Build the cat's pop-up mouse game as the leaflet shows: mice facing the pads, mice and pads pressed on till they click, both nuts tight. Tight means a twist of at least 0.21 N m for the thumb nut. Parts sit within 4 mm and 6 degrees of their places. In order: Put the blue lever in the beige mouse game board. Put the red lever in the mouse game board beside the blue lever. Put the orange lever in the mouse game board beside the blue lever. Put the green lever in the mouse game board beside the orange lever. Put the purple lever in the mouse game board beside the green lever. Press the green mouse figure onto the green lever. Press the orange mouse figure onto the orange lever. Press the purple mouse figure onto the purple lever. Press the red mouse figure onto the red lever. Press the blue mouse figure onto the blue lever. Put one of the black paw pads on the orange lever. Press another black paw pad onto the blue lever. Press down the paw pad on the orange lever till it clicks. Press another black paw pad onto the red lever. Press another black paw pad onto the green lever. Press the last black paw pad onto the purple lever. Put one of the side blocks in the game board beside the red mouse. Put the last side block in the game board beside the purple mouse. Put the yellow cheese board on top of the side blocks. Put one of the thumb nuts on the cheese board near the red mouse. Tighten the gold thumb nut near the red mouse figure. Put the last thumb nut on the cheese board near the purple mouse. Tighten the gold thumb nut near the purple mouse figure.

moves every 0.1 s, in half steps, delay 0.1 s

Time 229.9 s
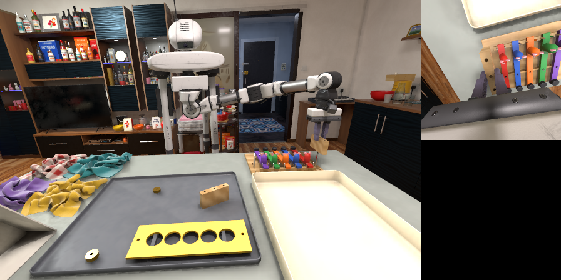C519 R611565433500600500400500501017e561523507

R500510500
R500512500
R498516500
R498516500
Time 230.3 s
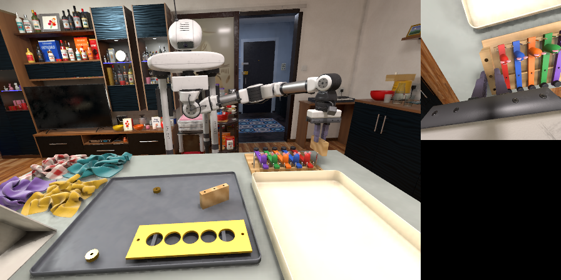C519 R611567433500600499400500501017e561524508

R498514500
R498510500
hold
hold
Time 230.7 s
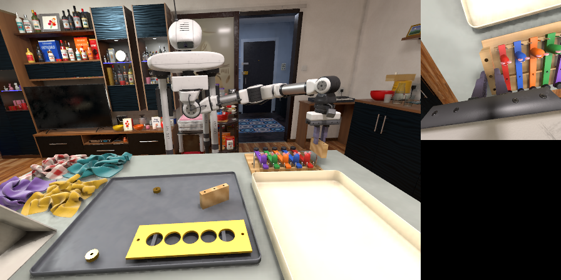C519 R611569433501600499400501501017e561525509

R500506500
R500504500
hold
R502504502
R500504500
R498504500
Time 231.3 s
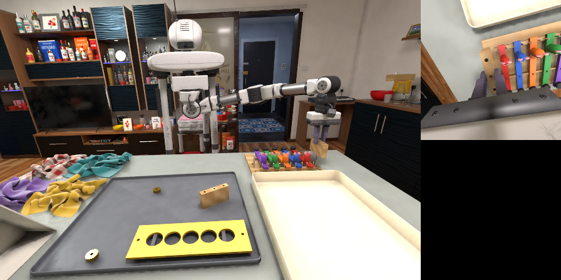C519 R611569433500600499400500502017e561525508

R496504498
R496504496
R498504496
R502504496
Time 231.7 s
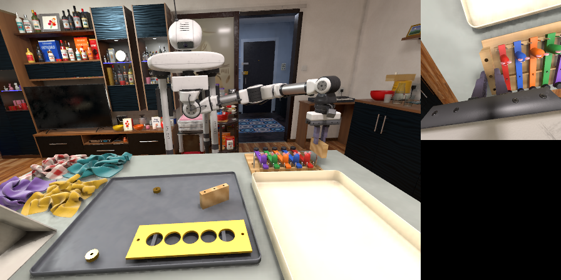C519 R611569433501600499400501501017e561525508

R502504498
R498504502
R496504502
R496504504
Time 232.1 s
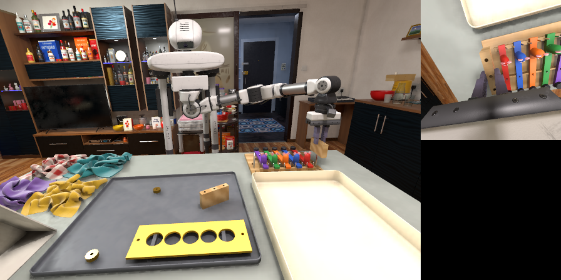C519 R611569433501600499400501501017e561525508

R498506502
R498510500
R500510500
hold
